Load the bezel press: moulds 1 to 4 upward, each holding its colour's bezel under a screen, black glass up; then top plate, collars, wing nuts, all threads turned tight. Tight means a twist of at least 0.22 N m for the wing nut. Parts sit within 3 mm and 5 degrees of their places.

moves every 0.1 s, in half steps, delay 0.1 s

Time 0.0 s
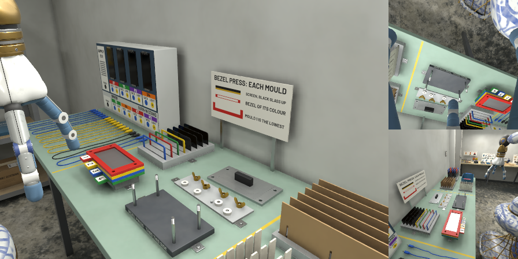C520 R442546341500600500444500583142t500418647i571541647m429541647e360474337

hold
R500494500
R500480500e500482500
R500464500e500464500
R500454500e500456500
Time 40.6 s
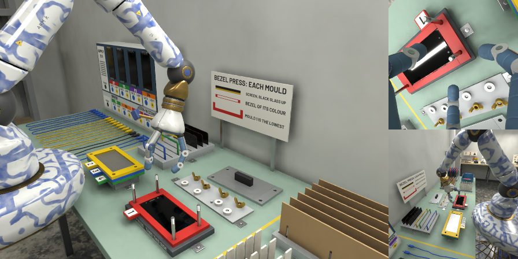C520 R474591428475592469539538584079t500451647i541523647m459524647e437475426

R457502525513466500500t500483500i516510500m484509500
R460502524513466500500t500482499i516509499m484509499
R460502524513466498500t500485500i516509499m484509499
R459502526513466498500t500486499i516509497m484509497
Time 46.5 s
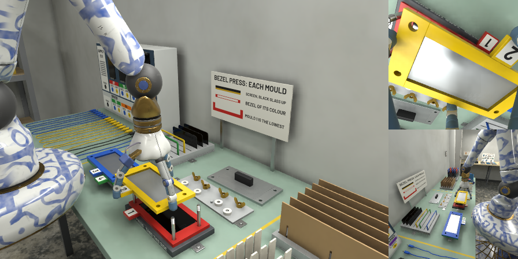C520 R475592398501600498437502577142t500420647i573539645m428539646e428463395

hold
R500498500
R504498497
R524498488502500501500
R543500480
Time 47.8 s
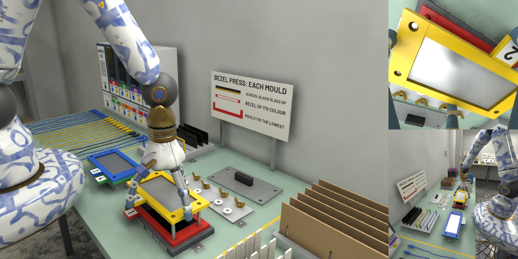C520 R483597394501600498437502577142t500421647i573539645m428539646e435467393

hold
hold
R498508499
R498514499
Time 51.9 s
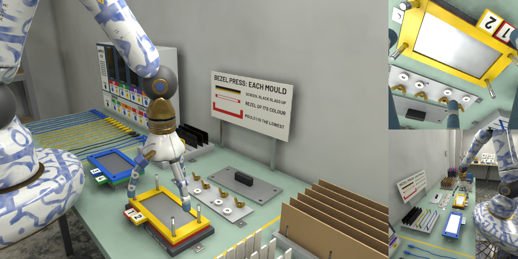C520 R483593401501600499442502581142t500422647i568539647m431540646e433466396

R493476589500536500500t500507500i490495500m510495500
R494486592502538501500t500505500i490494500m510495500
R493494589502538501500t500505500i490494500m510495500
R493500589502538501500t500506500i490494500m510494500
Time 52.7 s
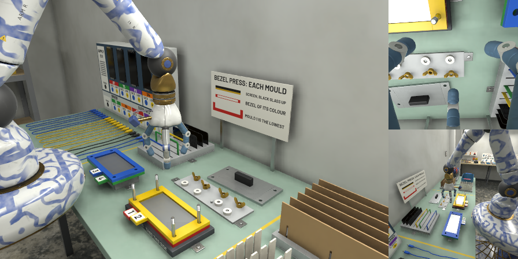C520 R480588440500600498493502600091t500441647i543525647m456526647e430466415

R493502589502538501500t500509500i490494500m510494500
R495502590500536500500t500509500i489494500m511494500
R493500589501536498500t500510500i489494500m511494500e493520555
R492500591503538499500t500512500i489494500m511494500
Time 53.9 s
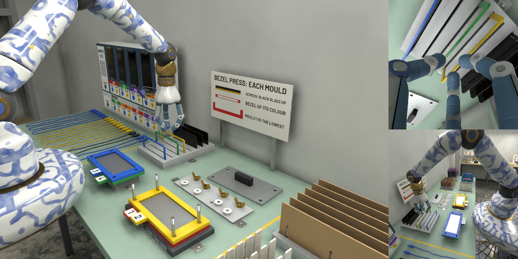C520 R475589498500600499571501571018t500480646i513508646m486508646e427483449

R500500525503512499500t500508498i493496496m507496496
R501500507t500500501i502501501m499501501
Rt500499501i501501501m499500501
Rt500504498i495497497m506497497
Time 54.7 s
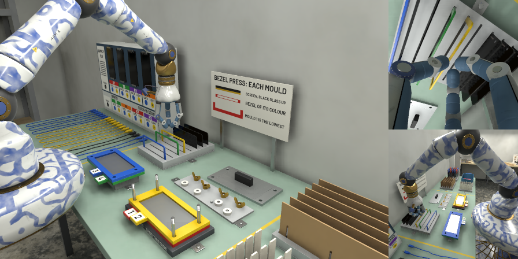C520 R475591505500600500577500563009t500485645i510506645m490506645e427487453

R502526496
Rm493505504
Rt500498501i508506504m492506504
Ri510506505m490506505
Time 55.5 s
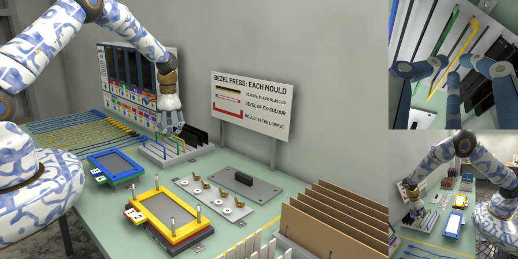C520 R476598504500600500577500563019t500485646i516510648m484509648e429490454

Rt500504500i493496499m506496499
Rt500504500i494496499m506497499
Rt500499500i495497499m505497499
Rt500499500i499499499m505497499
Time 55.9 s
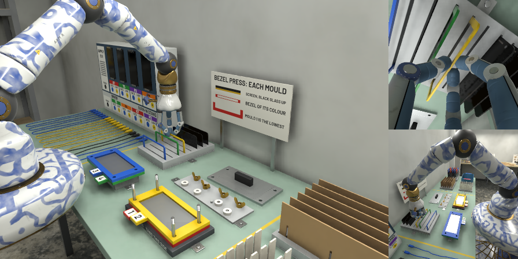C520 R476598504500600500577499563006t500489647i509506647m490506647e429490454

Rt500502499i498498499m501499499
Rt500509496i491494495m507495495
Rt500515493i484490490m514491490
R500498500t500517491i481488486m519488487
R500488500m518489487
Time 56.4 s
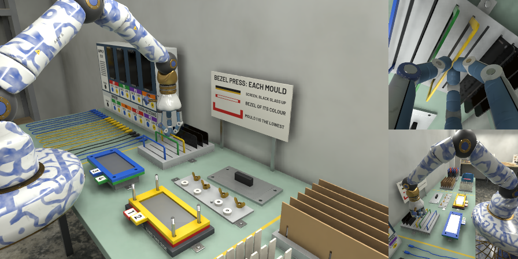C520 R475598504500600500577499563001t500490646i506504646m494504646e429490454

R500476500i481488486m518489487
R500460500
R501444498499500502500
R503426486498498504500
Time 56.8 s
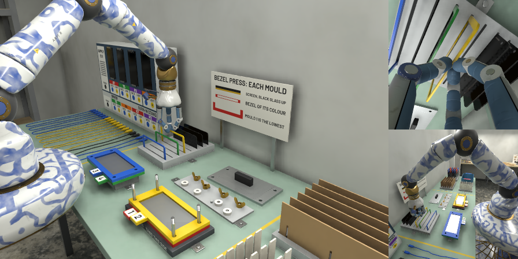C520 R475593504500600500577499563000t500490646i505504646m494504646e428488452

R505416469495498504500
R508436438490500510500
R511468411487500516500
R517490396485500519500
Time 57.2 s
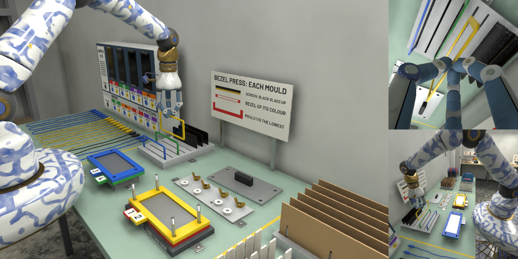C520 R476577497496600497577505564000t500490646i505504646m494504646e427481446

R515500390483500518500
R515504390483500518500
R514504392482500520500
R515506390482500520500
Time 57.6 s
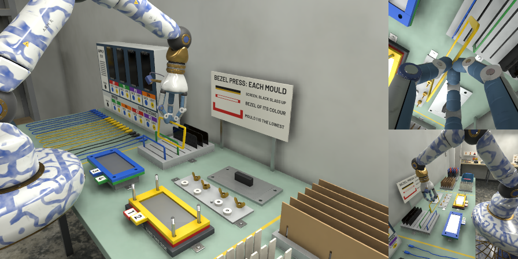C520 R479576474483598486575521563000t500490646i505504646m494504646e431478439

R514506392483500518500
R514506392483500518500e526510485
R514506392483500518500e527514487
R514506392483500518500
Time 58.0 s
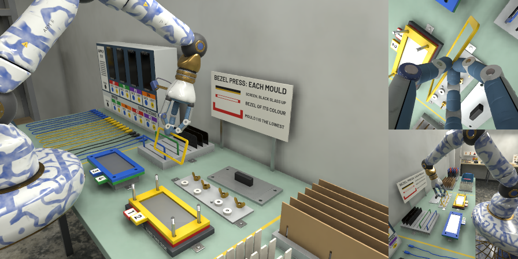C520 R482577450470592475571539559000t500490646i505504646m494504646e437479434

R514506392485500519500
R514510392485500519500
R514520397483500518500
R509538410483500518500
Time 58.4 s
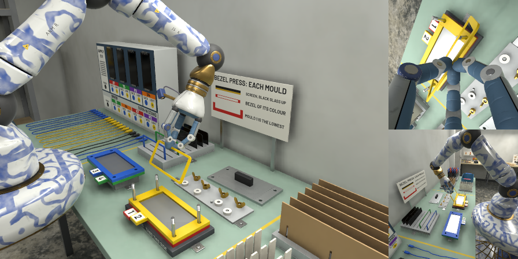C520 R485578426457584466564555554000t500490646i505504646m494504646e445483430

R503556427484498517500
R498556456489498512500
R496546482492500507500
R496528495
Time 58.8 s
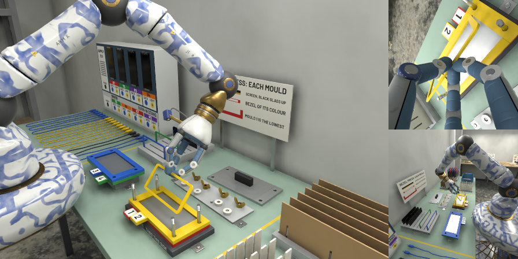C520 R485588410448574458557567547000t500490646i505504646m494504646e454492429

R497512501
R499504502500500500500
hold
hold
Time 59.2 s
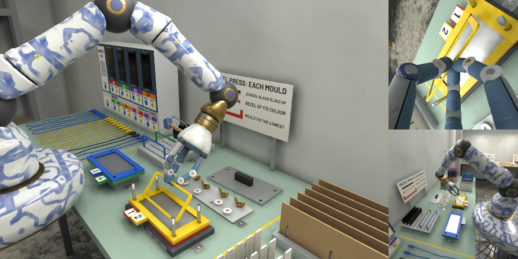C520 R485592410446572456556569546000t500490646i505504646m494504646e456496430

hold
R494506499496496498500
R492514498494494494500
R492516498494496494500
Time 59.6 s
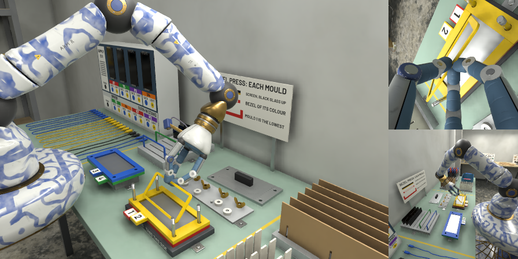C520 R484593410447572455555569546000t500490646i505504646m494504646e455496430

R494512499
R493508501
R493504501
R496504498502502501500
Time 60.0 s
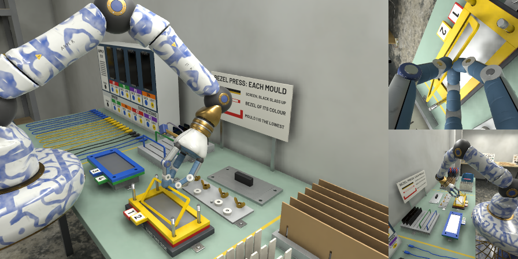C520 R483596409450572452556569545000t500490646i505504646m494504646e454496432

R498504495504504505500
R499504493504504505500
R499504493504504502500
hold
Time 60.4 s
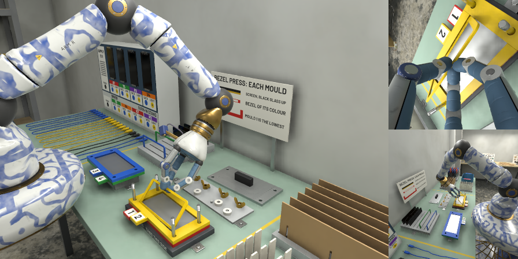C520 R482597408447572455556570545000t500490646i505504646m494504646e456496431

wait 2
Rt500508496i490494494m509494494
Rt500499500i499500500m501500500
Ri501500500m499500500
Rt500499500i501501500m499501500
Rt500499499i502501499m499501499
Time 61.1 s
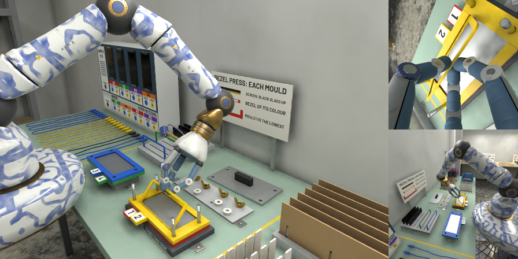C520 R482597408447572456556569545003t500488647i507505647m493505646e456496430

Rt500498499i502501499m498501499
Rt500495500i506503500m495502500
Rm495502501
Rt500499501m496502501
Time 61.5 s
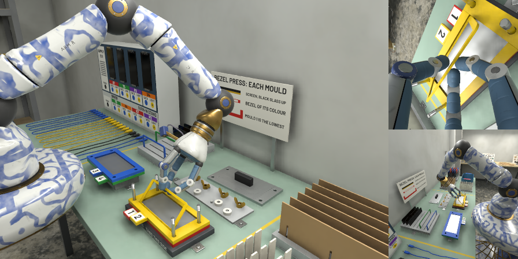C520 R482597408447572456556569545011t500484646i510507646m490507646e456496430

hold
R504504502t500501500i501500500
R509512505m499500500
R511520508
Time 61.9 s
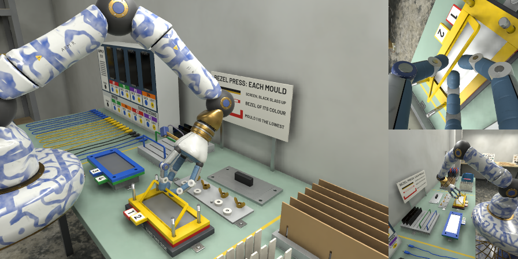C520 R483598408447572456556569545015t500484647i513508646m487508647e456497430

R510522507
R508520506
R508518506
R508514506
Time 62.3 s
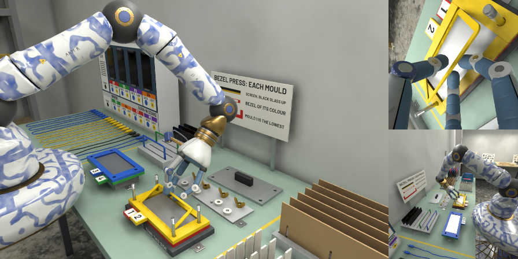C520 R485602410446572456556569545015t500484647i513508646m486508646e459501431

R510508507
R510504507
R510502507
R511498508
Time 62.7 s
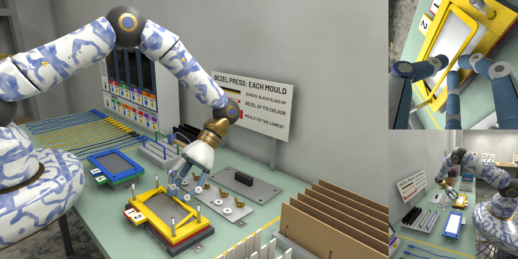C520 R487604412447572456556569545015t500484647i513508646m486508646e460504431

R512492511
R506478514505500496500
R496460520512500486500
R488450523518500478500
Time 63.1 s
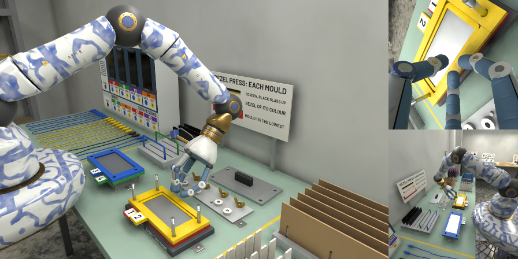C520 R489601415448574458558567547015t500484647i513508646m486508646e460504432

R486450522518500478500
R491460518513500484500
R494474511510500490500
R497486505
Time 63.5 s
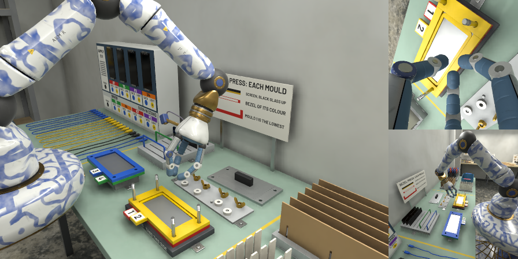C520 R487592419460585467566552554015t500484647i513508646m486508646e450488429

R499494502
R499500502500500500500
hold
hold
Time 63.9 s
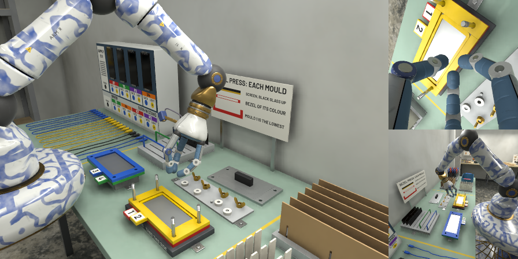C520 R486591420461587468567550555015t500484647i513508646m486508646e448485428

R501498523502500496500
R501498550506500494500
R497498573507500490500
R498498589508500489500
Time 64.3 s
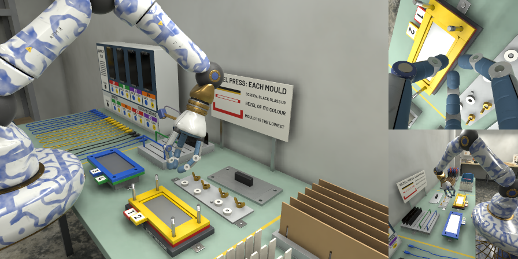C520 R486591427464589470569546556015t500484647i513508646m486508646e447485429

R498496601511500488500
R496496606511500488500
R496498606512500486500
R497498607512500486500
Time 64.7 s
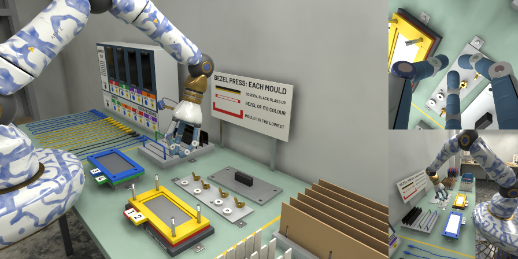C520 R486590449473593477572536559015t500484647i513508646m486508646e443485435

R497498607512500486500e479508536
R496498609512500486500
R497498607512500486500
R498498606514500487500
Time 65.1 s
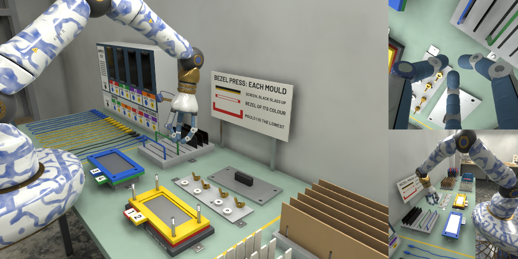C520 R486590473483597485575523562015t500484647i513508646m486508646e439487442

R497498607514500487500
R496498609512500486500
R497500607512500486500
R497498603512500486500
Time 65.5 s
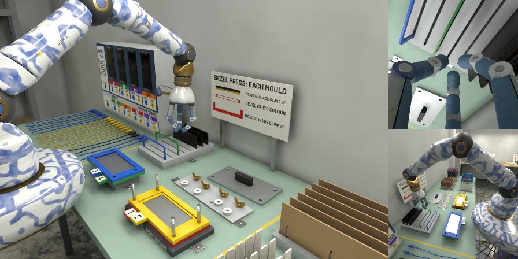C520 R485590497492599493577510563015t500484647i513508646m486508646e436492450

R498498585511500488500
R498500563507500490500
R501500532505500496500
hold
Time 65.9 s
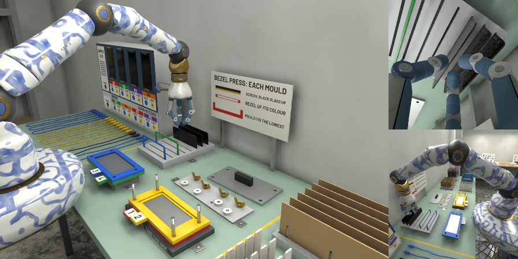C520 R485589514500600499577501564015t500484647i513508646m486508646e434498457

hold
hold
R506524494
R507546490
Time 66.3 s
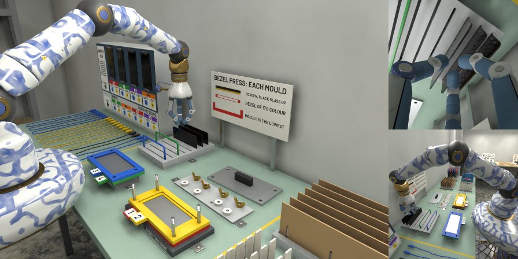C520 R485590514500600500577500564015t500484647i513508646m486508646e434499457

R506544492
R502524496
R498510499
hold
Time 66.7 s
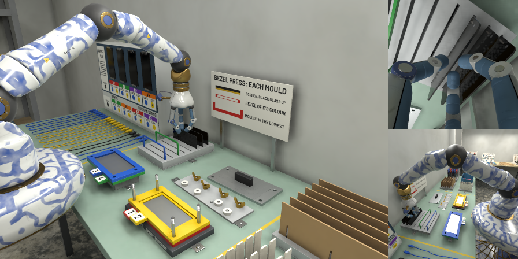C520 R486598512500600500577500564015t500484647i513508646m486508646e436502458

R500500500
hold
Rt500503500i498499500m502499500
Rt500505500i496497500m504498500
Rt500505500
Rt500505500i496497500m504497500
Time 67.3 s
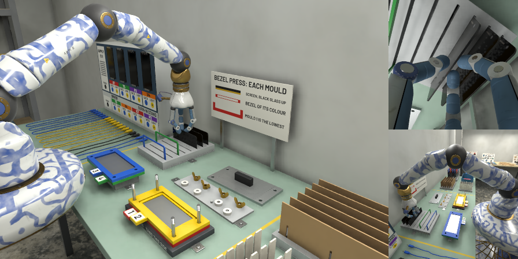C520 R486598512500600500577500564011t500487647i512507647m488507647e436502458

Rt500505500i496497500m504497500
Rt500500499i495497500m501500500
Rt500499499i494497499m500500499
Rt500506497i496497497m505497497
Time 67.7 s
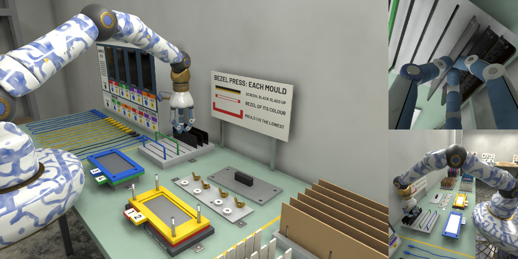C520 R486598512500600500577500564005t500490648i509506648m491506647e436502458

Rt500513495i489493492m512492493
Rt500518492i483489487m519489488
R500498500t500518490i481488485m519488486
R500488500
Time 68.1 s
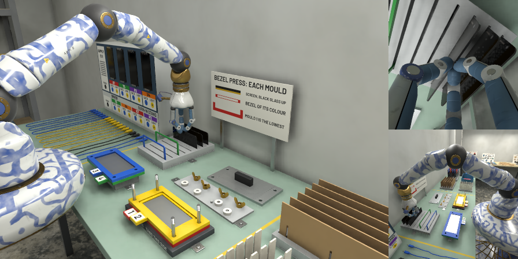C520 R486598512500600500577500564000t500492647i506505646m494505646e436502458

R500476500i482487486
R500460500
R501444498
R501426489
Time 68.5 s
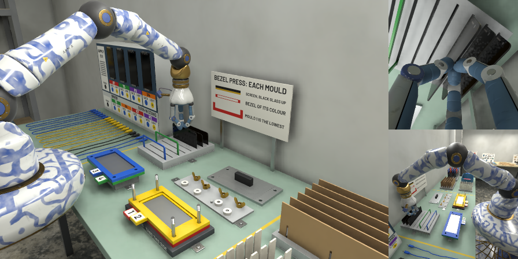C520 R486593513500600500577500564000t500492647i505505646m494505645e435500457

R501418473496500503500
R500436441493500510500
R502464411487500516500
R504486395486500518500
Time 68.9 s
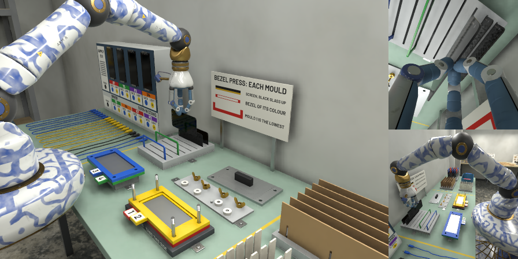C520 R486578506497600498577504564000t500492647i505505646m494505645e433491452

R502496394484500517500
R500502394484500517500
R501504392486500518500
R501506392486500518500
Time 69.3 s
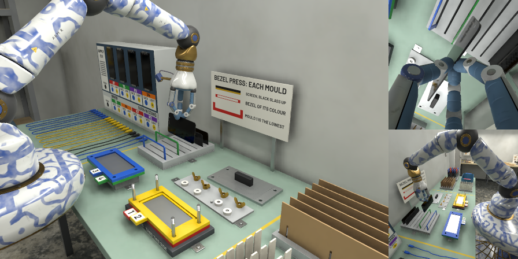C520 R486576483486598488576519562000t500492647i505505646m494505645e436485444

R501504392484500517500
R501504392483500518500e515498481
R503504393483500518500
R502504394486500518500
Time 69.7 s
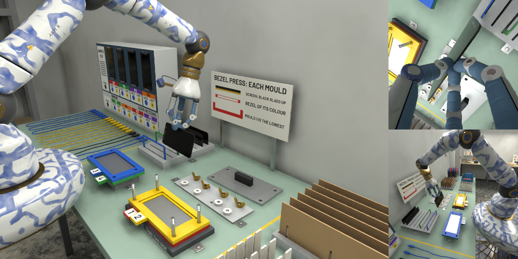C520 R486577460473594478573535560000t500492647i505505646m494505645e439483437

R502504394486500518500
R503504393484498517500
R500508394484498517500
R502512394484500517500
